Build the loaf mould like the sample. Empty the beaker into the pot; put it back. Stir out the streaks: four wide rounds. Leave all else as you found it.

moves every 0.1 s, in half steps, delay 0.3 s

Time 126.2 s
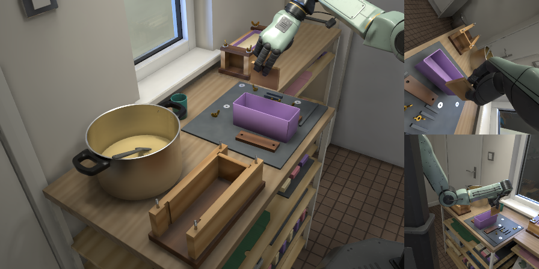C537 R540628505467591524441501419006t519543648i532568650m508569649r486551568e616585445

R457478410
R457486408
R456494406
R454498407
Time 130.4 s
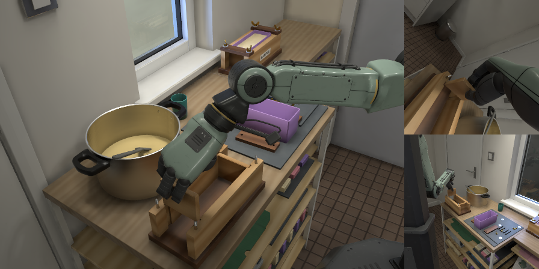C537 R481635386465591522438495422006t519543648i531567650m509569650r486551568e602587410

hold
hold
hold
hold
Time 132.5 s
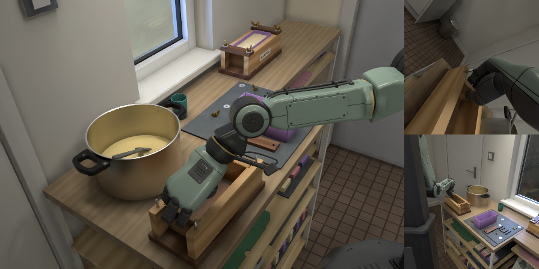C537 R482654386465591522438495422006t520543648i532567650m509568650r486551568e601586410

Rt500499500i500501500m500501500
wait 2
Rt500500499i500501500m500501500
Rt500498500i500503500m500503500
Rt500494500i500508500m500508500r500499503
Rt500493500i499507499r500498507
Rt500496500i499505500m500504500r501497508
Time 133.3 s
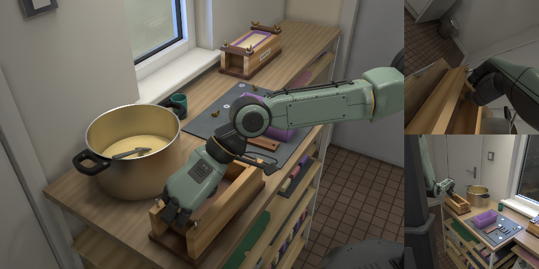C537 R482654386465591522438495422010t520540649i532569650m509570650r486551568e601586410

Rt500499500i499501500r500498508
Rt500501500
Rr500500503
hold
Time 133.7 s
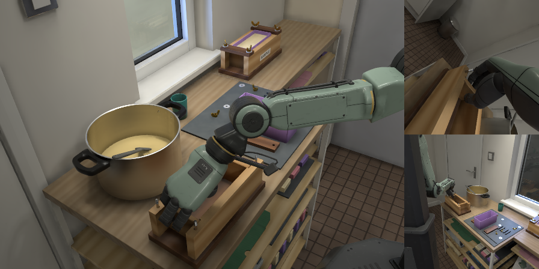C537 R482654386465591522438495422024t519534648i531577650m509578650r486549574e601586410

Rr500500501
hold
R500496500
R500486500
R500474502t500498500i500502500m499502500
R506460511500500498500t500495500i500506500m499505500
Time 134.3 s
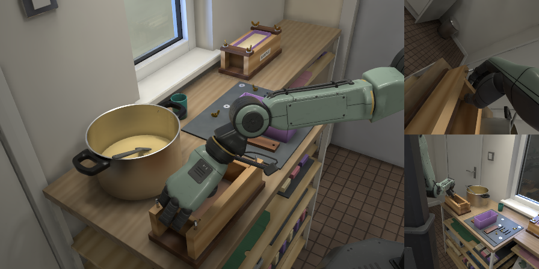C537 R482654386465591522438495422023t520535648i531577650m509577650r486548579e601586410

R515452526497500496500t500492500i500509500m500508500
R530454551497500494500t500490500i500511500m500510500
R544462573494498491500t500489500i500511500m500511500
R558476581494498491500t500488500i500511500m500511500
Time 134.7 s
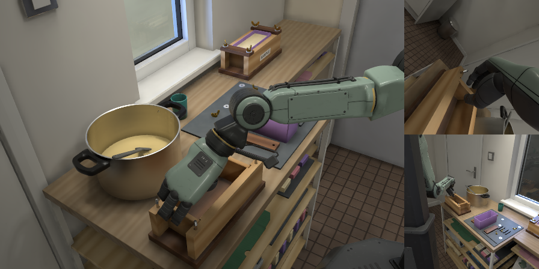C537 R482649387465591522438495422026t519533649i531579650m508579650r486548579e602587410

R566492583496500491500t500488500i500511500m500511500
R570500583496500489500t500488500i500511500m500511500
R572500582494498489500t500488500i500511500m500511500
R572502582494498489500t500488500i500511500m500511500
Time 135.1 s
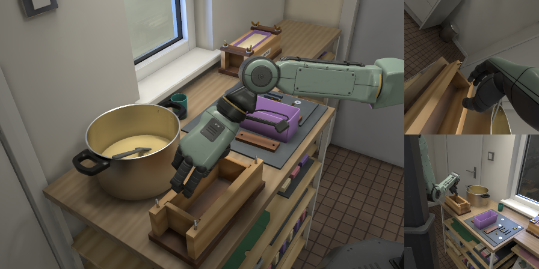C537 R491640401469593518439495421052t519521649i531592650m508592650r486548579e610589415

R570502583496500489500t500490500i500510500m500510500
R570502583496500489500
R569502585496498489500
R565502588496498489500
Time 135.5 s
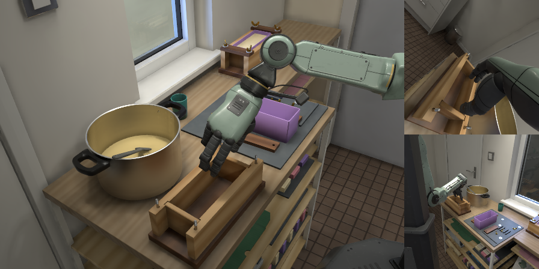C537 R507640418476596513439496421081t519506649i531606650m508606650r486548579e619591417

R558502593496500489500
R546502597496500489500
R539502603496498489500
R532502606495498487500
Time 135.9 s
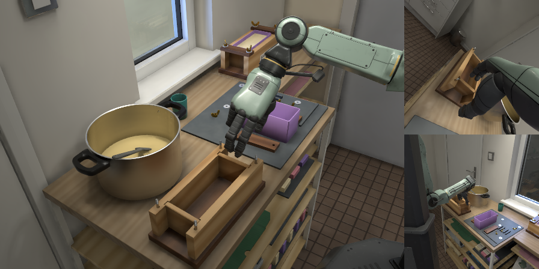C537 R523640437482598509440497420093t519500649i531612650m508612650r486548579e623591419

R526502607495498487500
R522500608496498489500
R522500608498500488500
R521500600498500490500
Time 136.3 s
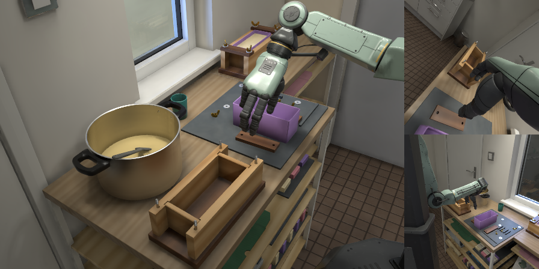C537 R532640458489599505441497419093t519500649i531612650m508612650r486548579e618590428

R518502588496498491500
R514508563
R507514535501500496500
R505520513
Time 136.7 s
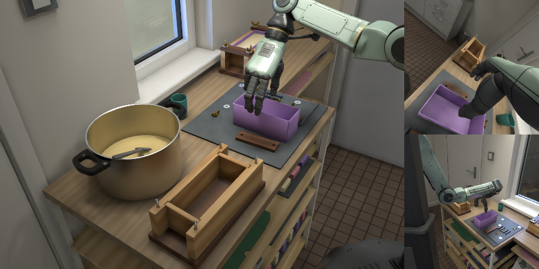C537 R538640481496600501441499419093t519500649i531612650m508612650r486548579e609584443

R501518504
R500512500
R500504500500500500500
hold
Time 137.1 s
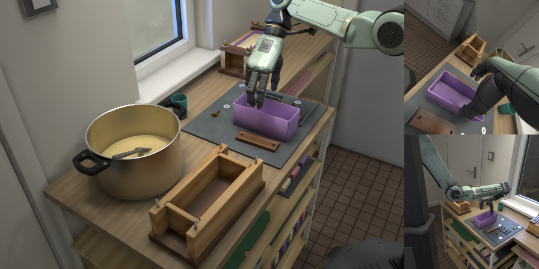C537 R540643490500600500442500419093t519500649i531612650m508612650r486548579e606581450

hold
hold
R502510500
R504522499
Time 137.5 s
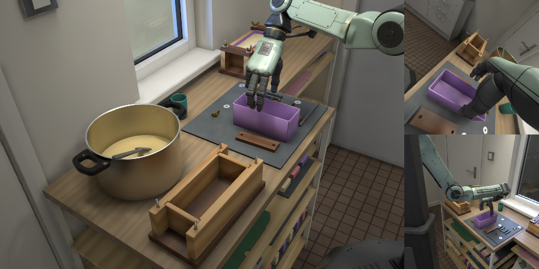C537 R540645490500600500442500419093t519500649i531612650m508612650r486548579e606581451

R504530499
R502532500
R500526500
R500518500
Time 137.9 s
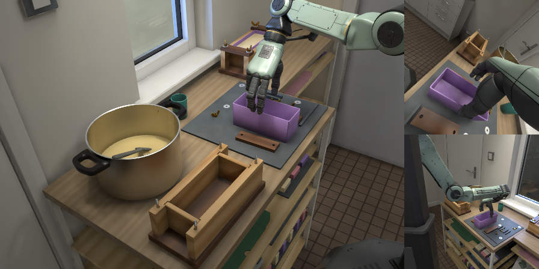C537 R541648490500600500442500419093t519500649i531612650m508612650r486548579e606581451

hold
R500502500
Rt500502500i500499500m500499500
Rt500505500i500496500m500496500
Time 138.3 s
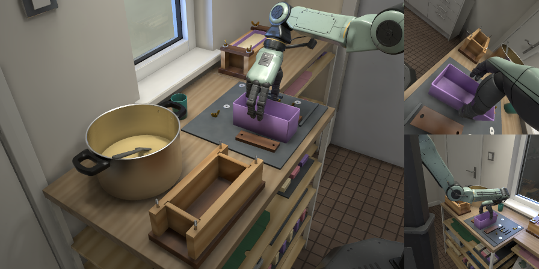C537 R541653490500600500442500419093t519500649i531612650m508612650r486548579e605580451

Rt500505500
Rt500505500i500496500m500495500
Rt500505500i500496500m500495500
Rt500505500i500496500m500495500
Rt501500500i500496500m500495500
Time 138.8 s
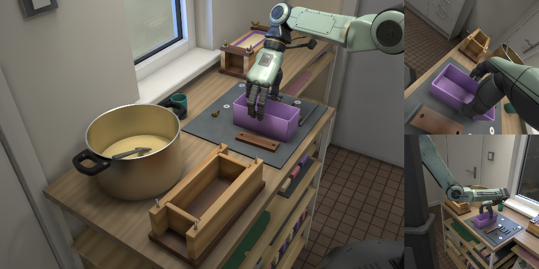C537 R541653490500600500442500419085t519504649i531609650m508609650r486548579e605580451

Rt500499500i500496500m500495500
Ri500496500m500500499
Ri500496500
Ri500500499
Rt500505500i500499500m500497500
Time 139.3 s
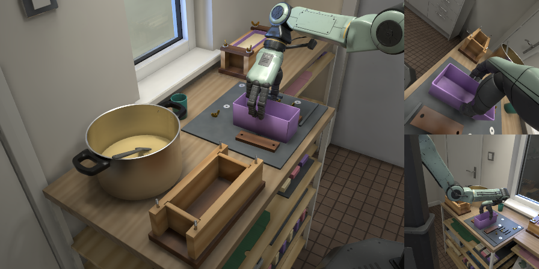C537 R541653490500600500442500419078t520506649i531603650m508603650r486548579e605580451

Rt500510500i500497500m500495500r500501497
Rt501512500i499495500m500493499r500500496
hold
Rt501512500i499494500m500493499r500500497
Ri500494500m500494500r500500497
Rr500500497
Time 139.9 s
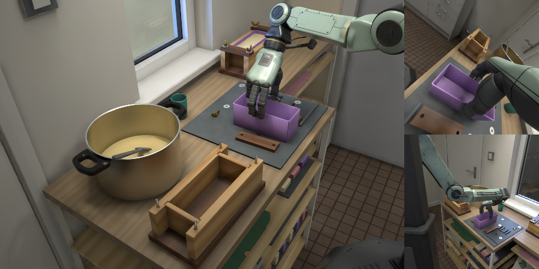C537 R541653490500600500442500419076t519507648i531602650m508602650r486549577e605580451

Rr500501497
Rt500512500r500501497
hold
Rr500501497
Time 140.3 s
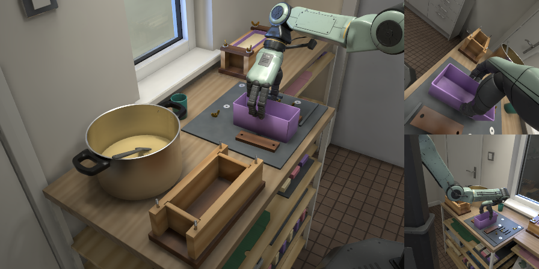C537 R541653490500600500442500419075t520507648i531601650m508602650r486548573e605580451

R500496500
R500486498
R499472496500504500500r500502498
R496450491500514500500
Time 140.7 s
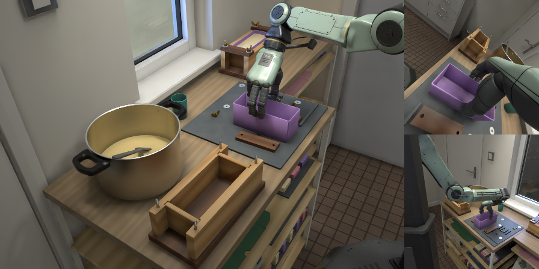C537 R541653490500600500442500419075t519507648i531601650m508602650r486550569e605580451

R493430483500524500500
R488416480500530500500
R487414476500534500500
R486422470498536500500
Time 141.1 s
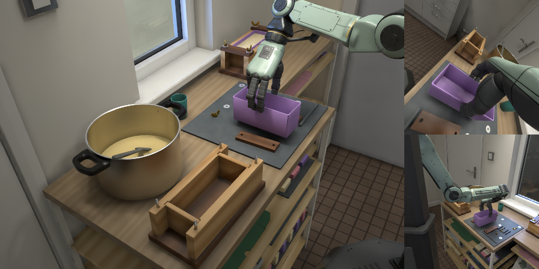C537 R540645489500600500436500423075t519507648i531601650m508602650r486552567e607582449

R483430464498536500500
R476444456500536500500
R472458446500536500500
R468472435498534500500
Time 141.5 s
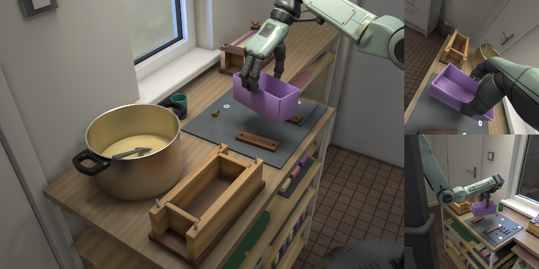C537 R537627483500600500418500442075t519507648i531601650m508602650r486552567e612586441

R462484428498534500500
R459494424500536500500
R459498420500536500500
R458498418498536502500
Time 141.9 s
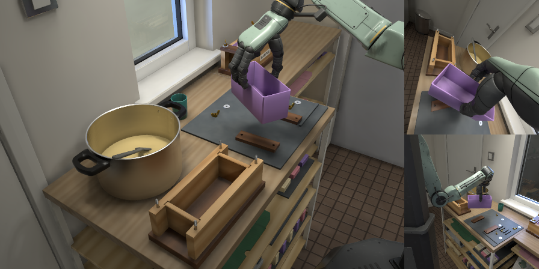C537 R530619471500600500406500467075t519507648i531601650m508602650r486552567e616589431

R460500418498536502500
R460500418500534502500
R458498418500534502500
R458498418498536500500
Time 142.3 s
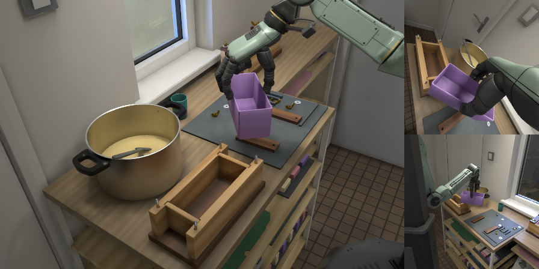C537 R521619453501600500400500494075t519507648i531601650m508602650r486552567e621591422

R456500419498536500500
R456500419500536500500
R458498418500534502500
R458498418498534502500
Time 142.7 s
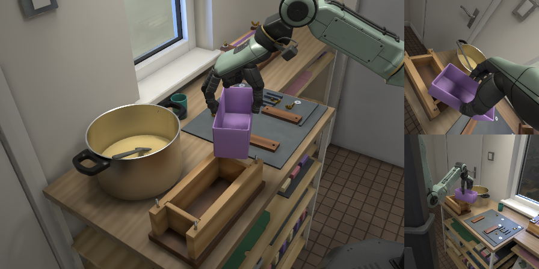C537 R512619435501600500402501521075t519507648i531601650m508602650r486552567e621591417

R459498422498534500500
R465502433498530500500
R472506446500524500500
R484522468500514500500
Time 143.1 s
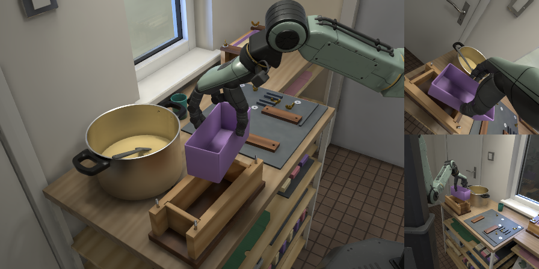C537 R502619417500600500411500546075t519507648i531601650m508602650r486552567e614590413

R494534487
R502534500
R502526502
R500522502
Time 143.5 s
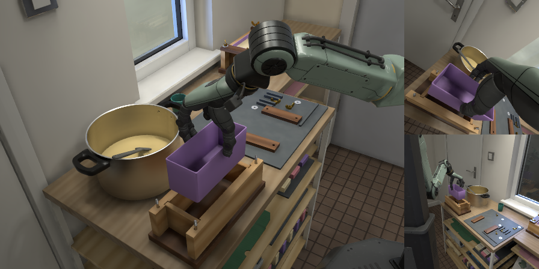C537 R497622407500600500420500559075t519507648i531601650m508602650r486552567e605588408

R500520500
hold
R500502500
hold
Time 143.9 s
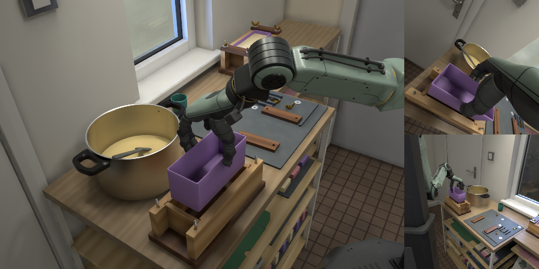C537 R497628407500600500419500559075t519507648i531601650m508602650r486552567e607588409

hold
hold
Rt502512500
R498498502498502498500
R496500503495502497500
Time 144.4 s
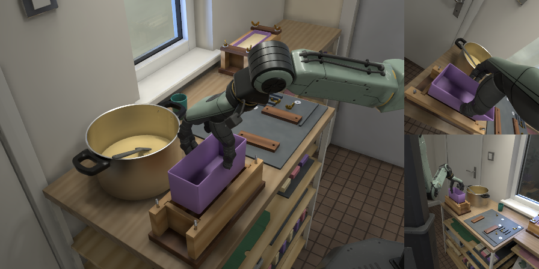C537 R497629407500600500419500559075t519507648i531601650m508602650r486552567e607588409

R496500503
R498502502498498498500
R500502500
R500504500
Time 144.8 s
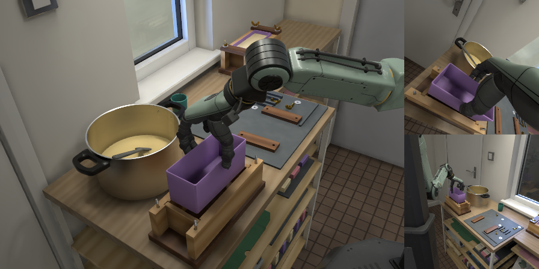C537 R496630407501600498420502560075t521507649i531601650m508601650r486552567e606588409

R500506500t499512500m500494499
R500508500
R500506500
R500506500
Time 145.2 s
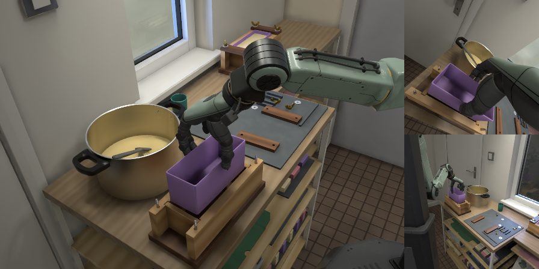C537 R496631408502600497419503559075t521507649i531601650m508601650r486552567e606588409

R500508500
R502506500
hold
hold
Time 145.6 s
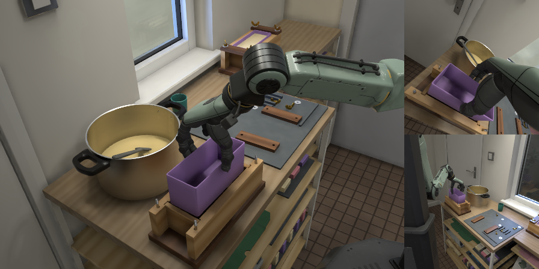C537 R496632408502600497419503559075t519507649i531601650m508601650r486552567e606588409

hold
R500512500
R500528500
R498544498
R497554496t503512500
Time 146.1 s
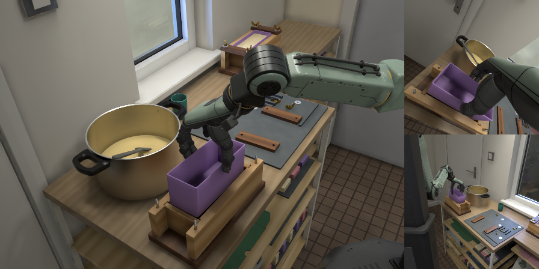C537 R496633408502600497419503559075t519507649i531601650m508601650r486552567e606588409

R500548498
R500534500
R502528502
R500522502
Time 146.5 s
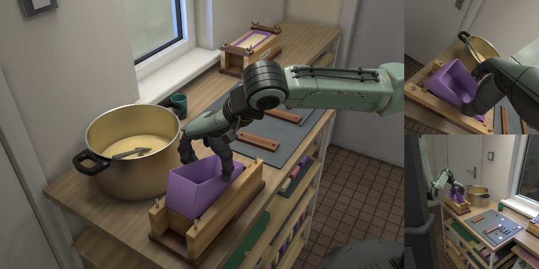C537 R496642408502600497419503559075t519507648i531601650m508601650r486552567e607588409

R500516500
hold
hold
hold
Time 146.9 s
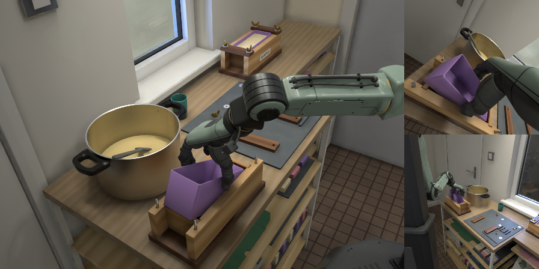C537 R496646407501600497419503559075t520507648i531601650m508600649r486552567e607588409

R498500500500500500500
hold
Rt500512500
hold
R500500500
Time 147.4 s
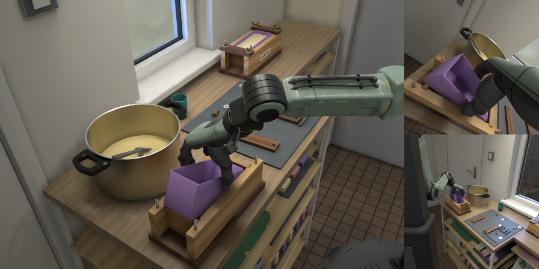C537 R496646407501600497419503559075t520507648i531601650m508601649r486552567e607588409

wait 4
R500500500
hold
hold
hold
R500502500t500507500i500497500m500497499
R502506500t500501500i500499500m500499500
R502510502500502498500t500499500i500501500m500501500
hold
Rt500499500i500501500m500501500
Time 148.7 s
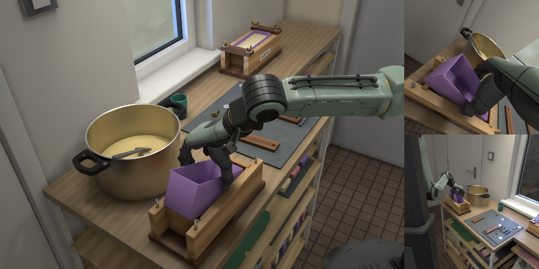C537 R496646407501600497419503559075t520507648i531601650m508601649r486552567e607588409

Rt500499500i500502500m500502500
Rt500496500i500504500m500505500
Rt500493500i500509500m500512500r500498505
Rt500495500i500508500m500513500r500498506
Rt500499500m500512500r500499506
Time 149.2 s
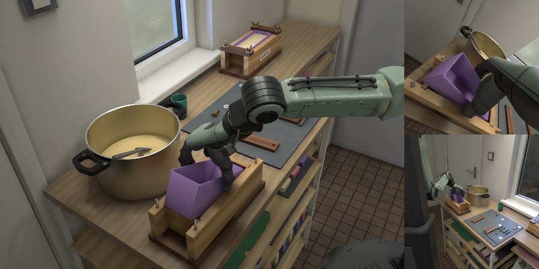C537 R496647408502600497420503560079t520504648i531603650m508602649r486552567e607588409

Rr500499507
Rm500504501r500499506
Rm500499501r500498505
Rm500496500
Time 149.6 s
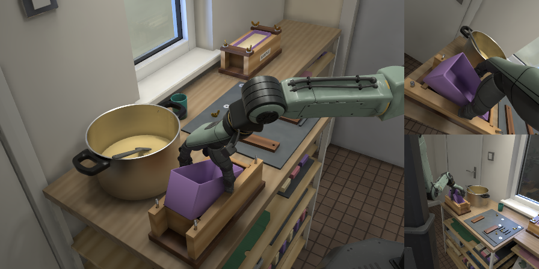C537 R496647408502600497420503560095t520499648i531611650m508615649r486550573e607588409

R500498500m500495500
R502496500496500503500m500495500r500500501
R502494502491500508500
R505490503484502515500
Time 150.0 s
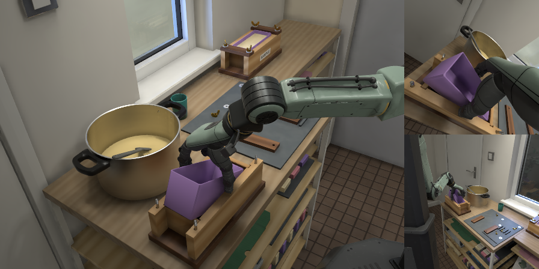C537 R496647408502600497420503560094t520500648i531611650m508615650r486548579e607588409

R505488507477502520500
R507486507474502523500
R507486507474502523500m500501500
R507486505475502521500
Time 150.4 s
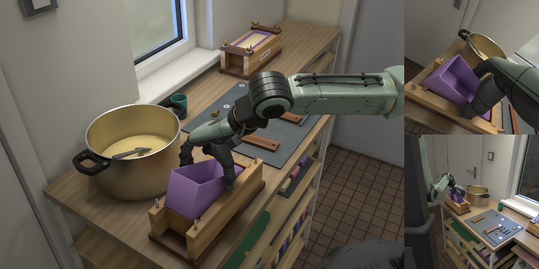C537 R496646408494599488420502560092t520500648i531611650m508611650r486548580e611589411

R507490505479502518500
R505494503486502513500
R500496502493502507500
R500498500
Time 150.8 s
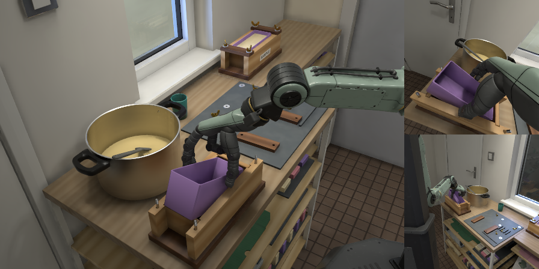C537 R497642408478593470421501561092t520500648i531611650m508612650r486548580e621591413

hold
hold
R500500500500500502500t500503500i500498500m500499500
R502498500500498502500t500506500i500495500m500495500
Rt500507500i500494500
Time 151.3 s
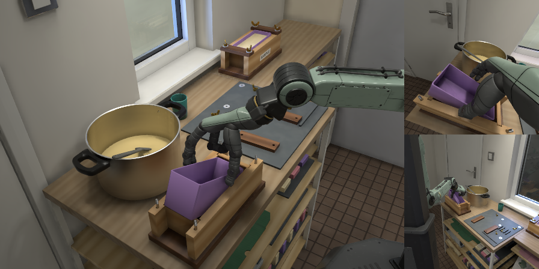C537 R497641408473590466421500562093t520500648i531611650m508612650r486548580e625591414

Rt500506500i500494500m500495500
Rt500506500i500494500m500495500
Rt500506500i500494500m500495500
Rt500501500i500499500m500495500
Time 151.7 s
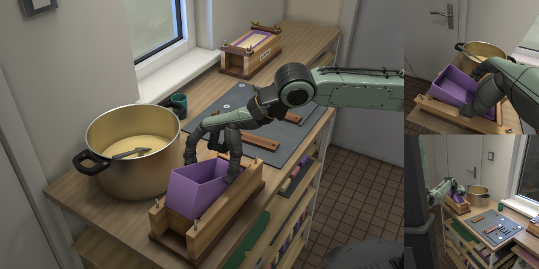C537 R498641408472590466421499561084t520505648i531607650m508608650r486548580e626591414

Rt500503500i500499500m500499500
Rt500507500i499497500m500498499r500500498
R498498500t500512500i499495500m500497499r500500496
R498496502502498498500t500512500i499494500m500496499
R498492502505498495500t501512500i500493500m500495500r500500496
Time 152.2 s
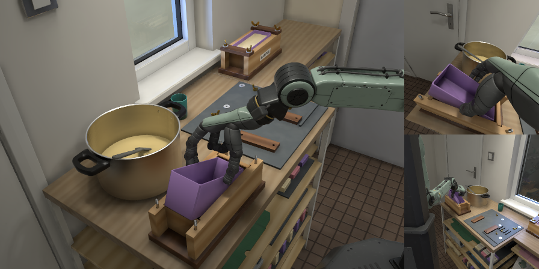C537 R497641408473590466421499561077t520507648i531604650m508604650r486548580e626591414

R501484506511500492500m500494500r500500497
R503476508516500487500r500500497
R502472502521498484500r500501497
R499470496523498481500
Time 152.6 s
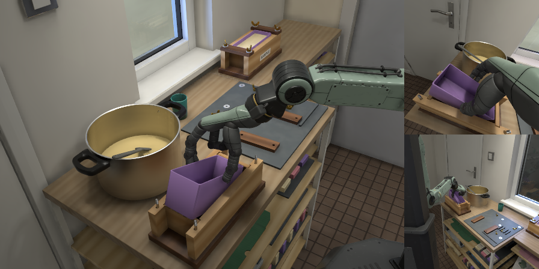C537 R497640409475592468420500560075t520509648i531603650m508604650r486548575e625591414

R496470491523500481500r500501497
R492474491519500484500
R495484493514500489500r500501497
R497490494509500494500
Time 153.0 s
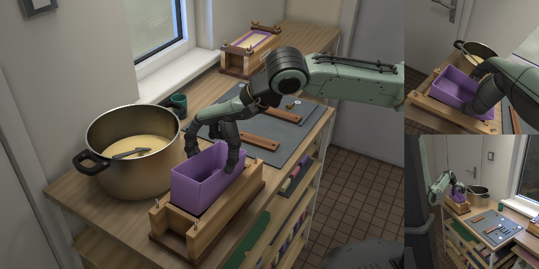C537 R498635410487598483420500560075t520509648i531603650m508604650r486549572e619591413

R499494496504500497500
Rr500502499
hold
hold
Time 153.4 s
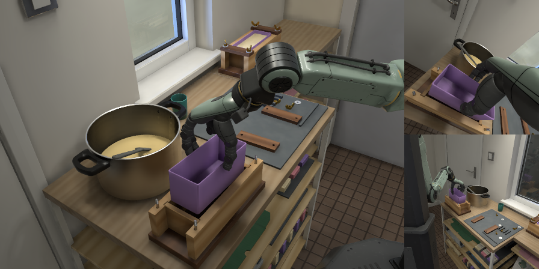C537 R497632409494600493420500560075t520509648i531603650m508604650r486550568e612589411

R500502498504500497500
R501506496506500497500
R501510494506500497500
R497512494505500495500
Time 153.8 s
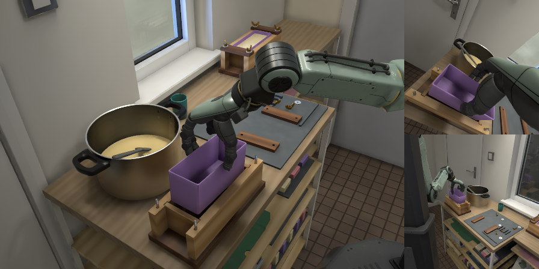C537 R498632409495600493420500560075t520509648i531603650m508604650r486552568e612589411

R495512495505500495500
R497512494506500497500
R499512496
R500510498502500500500
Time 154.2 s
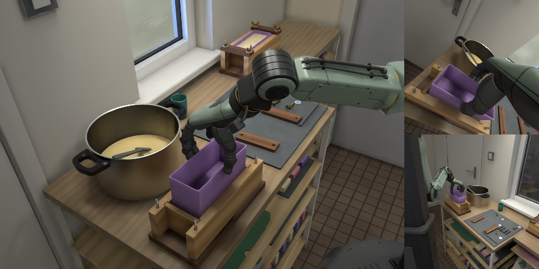C537 R497634407498600497420500560075t520509648i531603650m508604650r486552568e610589410

R500504500
hold
hold
R500510500
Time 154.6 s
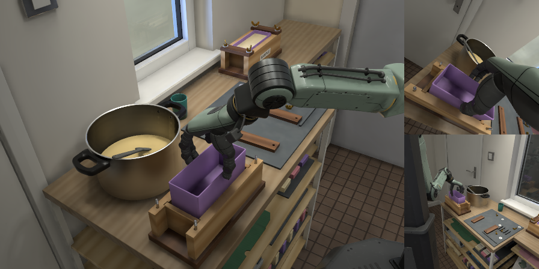C537 R497637407499600500420499560075t520509648i531603650m508604650r486552568e608588409

R500522500500498498500
R500532500
R500536500
R502532500
R500522500
